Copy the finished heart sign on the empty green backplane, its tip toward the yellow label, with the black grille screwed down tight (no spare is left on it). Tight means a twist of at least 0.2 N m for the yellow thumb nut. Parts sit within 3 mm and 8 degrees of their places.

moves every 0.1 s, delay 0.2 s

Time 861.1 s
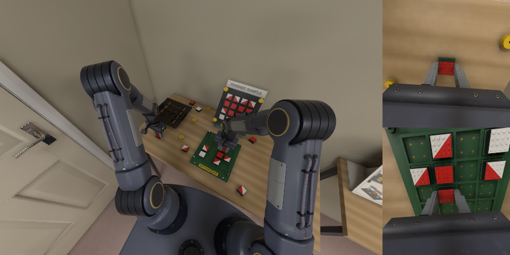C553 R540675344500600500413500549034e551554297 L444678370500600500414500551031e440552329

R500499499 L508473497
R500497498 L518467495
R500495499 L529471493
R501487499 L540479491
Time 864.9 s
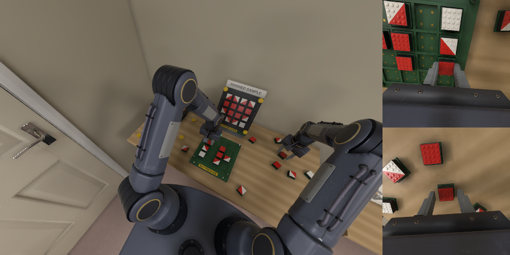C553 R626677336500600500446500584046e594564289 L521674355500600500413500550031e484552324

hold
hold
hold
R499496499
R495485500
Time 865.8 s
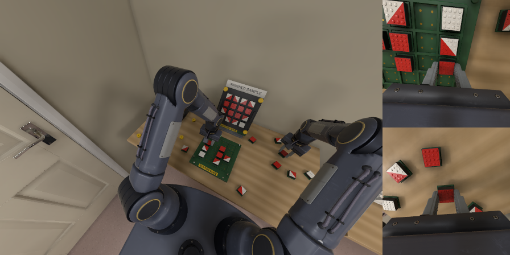C553 R623671337500600500445500583031e592561288 L521674355500600500413500550034e485553325

R440489501500489500500 L498480499500500500512
R437495502500489500500 L492480498
R436497502500489501500 L485484496500499500500
R435498502500488501500 L474489494500498500500
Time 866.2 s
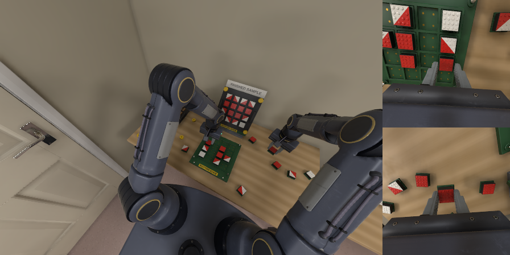C553 R602663337501600500434500575031e582551284 L520669355500600500413500550034e483550323

R436500501500488500500 L466493492500497500500
R435502501500488500500 L460496491500496500500
R436504501500489500500 L460498491500497500500
R441505501500490500500 L461500491500497500500
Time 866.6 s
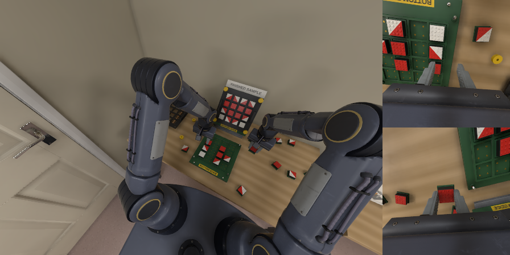C553 R576663338500600500422500563031e571547285 L509665353500600500412500547046e475545320

R449505501500491500500 L462502491500497501500
R465507500500493501500 L465503491500497501500
R479510500500496501500 L470504492500497500500
R490514499 L478511494
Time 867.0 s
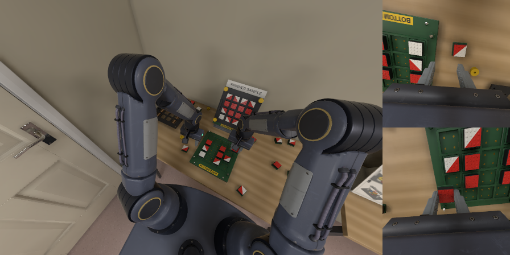C553 R553665339501600500414501552031e560547288 L494665349500600500410500543046e466541317

R496516499 L487517496
R500511499 L494513498
hold
hold
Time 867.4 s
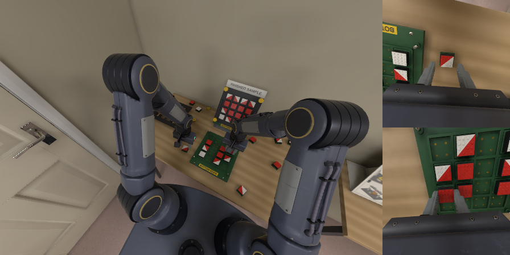C553 R549671339500600500413500550031e557550292 L486670347501600500409501541046e463542319

hold
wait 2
R501499499
hold
R501500499
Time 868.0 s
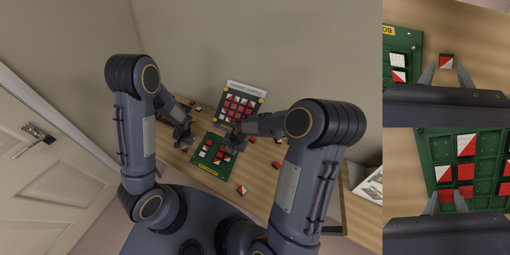C553 R549672339500600500413500550031e557550293 L486671347500600500409501541046e463542319

hold
hold
hold
R500501499 L500510499
R501504499 L500518499
